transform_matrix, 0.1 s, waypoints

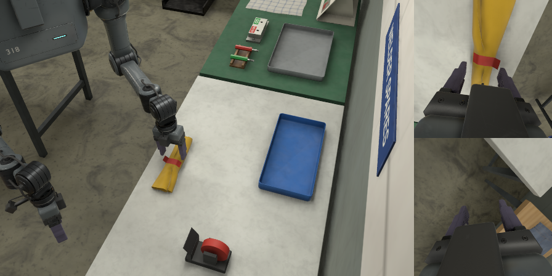R 443 -149 916, 21 0 -98, 98 0 21, 67. L 339 282 909, 7 6 -100, -76 -64 -9, 69. Base. Camera 1202 -64 1976, -59 33 -73, 49 87 -1
right matrix: 0.002 0.978 0.208 0.443 1.000 -0.001 -0.003 -0.149 -0.003 0.208 -0.978 0.916; gripper: 0.067
left matrix: 0.644 -0.762 0.074 0.339 -0.765 -0.641 0.058 0.282 0.003 -0.094 -0.996 0.909; gripper: 0.069
base: 0.000 0.000 0.000

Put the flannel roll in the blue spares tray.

right matrix: 0.003 0.980 0.201 0.443 1.000 -0.002 -0.003 -0.148 -0.002 0.201 -0.980 0.916
left matrix: 0.643 -0.766 0.006 0.346 -0.766 -0.643 0.001 0.285 0.003 -0.005 -1.000 0.878; gripper: 0.065
